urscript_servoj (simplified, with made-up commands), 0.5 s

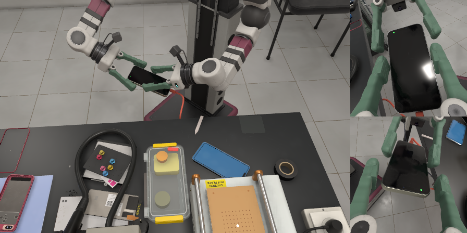R joints 33 -1 29 -123 88 -123, 381 41 94, -38 77 -51, 90 44 -1, 92. L joints -9 8 74 -96 64 -107, 358 86 91, 39 -84 -38, -91 -42 0, 69. Torso joints 840. Camera 813 581 755, -46 -40 -79, -65 76 0
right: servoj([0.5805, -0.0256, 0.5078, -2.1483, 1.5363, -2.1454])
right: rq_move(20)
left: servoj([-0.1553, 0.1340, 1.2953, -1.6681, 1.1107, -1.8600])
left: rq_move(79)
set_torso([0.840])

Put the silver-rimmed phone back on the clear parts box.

right: servoj([0.5931, 0.0555, 0.5768, -2.1039, 1.6366, -2.1119])
right: rq_move(5)
left: servoj([-0.1667, 0.1714, 1.3037, -1.6295, 1.1216, -1.8654])
left: rq_move(103)
